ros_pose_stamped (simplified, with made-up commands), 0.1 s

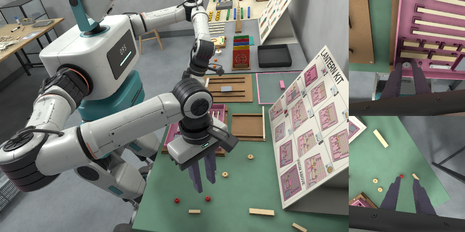R 454 -359 123, 0 0 -100, -69 -73 0, 30. L 309 57 31, -39 -13 -91, 31 -95 0, 24. Base. Camera 548 -725 647, -27 74 -62, 96 22 -16
right_pose: {position: {x: 0.4537, y: -0.3587, z: 0.1230}, orientation: {x: 0.929, y: -0.369, z: 0.000, w: 0.001}}
right_gripper: {position: 0.0302}
left_pose: {position: {x: 0.3086, y: 0.0573, z: 0.0314}, orientation: {x: 0.966, y: 0.151, z: -0.205, w: 0.033}}
left_gripper: {position: 0.0241}
base: {forward: 0.0000, left: 0.0000, turn_left: 0.000}

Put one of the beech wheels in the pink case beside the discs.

right_pose: {position: {x: 0.4534, y: -0.3247, z: 0.1210}, orientation: {x: 0.943, y: -0.332, z: 0.000, w: 0.001}}
left_pose: {position: {x: 0.3113, y: 0.0601, z: 0.0636}, orientation: {x: 0.970, y: 0.143, z: -0.192, w: 0.029}}
left_gripper: {position: 0.0641}
base: {forward: -0.0002, left: 0.0000, turn_left: 0.000}
